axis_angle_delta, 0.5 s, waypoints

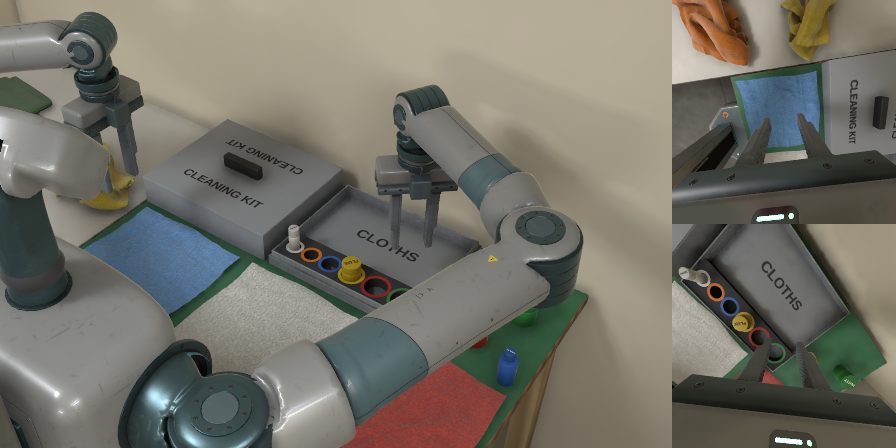R 669 -108 116, 1 0 -100, 66 -75 0, 45. L 440 352 188, 0 -1 -100, 100 0 0, 49. Base. Camera -268 -618 1048, 62 44 -65, 58 -81 0

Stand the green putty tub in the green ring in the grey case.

right position: 2.4 -9.3 0.0; rotation: -0.01 -0.01 1.00 22.3; gripper: 5.0
left position: 0.0 0.0 0.0; rotation: 0.41 -0.22 -0.88 0.1
base: 0.0 0.0 0.0
